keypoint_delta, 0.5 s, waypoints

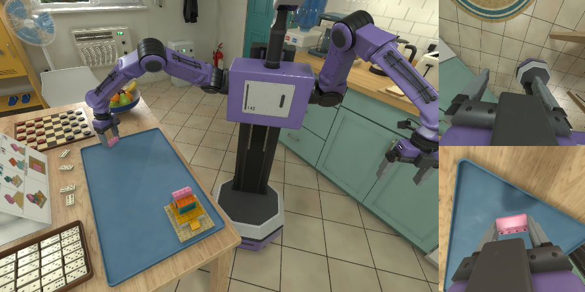R -492 658 861, -1 100 -1, 36 1 93, 62. L 556 479 478, 0 100 0, -98 0 18, 94. Base. Camera 720, 2 62 78, 100 -3 0

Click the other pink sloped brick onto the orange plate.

R618426392558500510447499490 L501501500500499499500500499 B500500500
